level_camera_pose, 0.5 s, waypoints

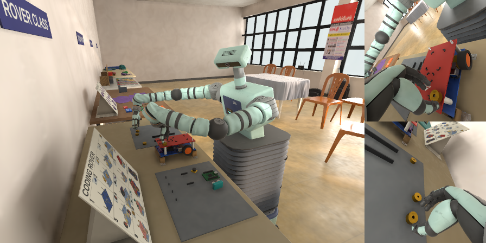R -333 518 1281, 0 100 0, -18 0 -98, 36, tips 12 15 105, 20 63 106, 6 64 105. L -97 433 893, -1 100 0, -26 0 -97, 34, tips 13 -16 105, 20 -62 105, 5 -63 105. Base. Camera 560, 0 35 94, 100 1 0
R417630570500600500482500402036t500500500i500500500m500500500 L476608473499600500474500403034t500500500i500500500m500500500 B500500500

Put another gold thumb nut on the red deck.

R417635570500600500483500402036 Li500501500m500501500
